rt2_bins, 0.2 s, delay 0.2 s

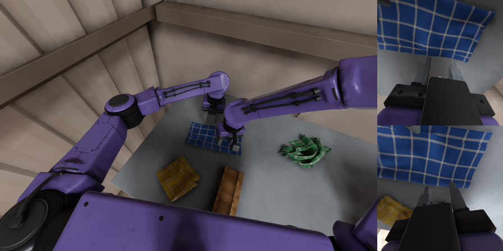R 414 -104 71, 2 0 -100, 25 -97 0, 42. L 528 -36 72, -5 1 -100, 7 100 0, 42. Base. Head 9 56. Camera 121 10 600, 55 8 -83, 15 -99 0

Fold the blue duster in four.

0 124 139 120 130 127 104 141 127 118 120 128 131 128 141 128 128 128 128 128
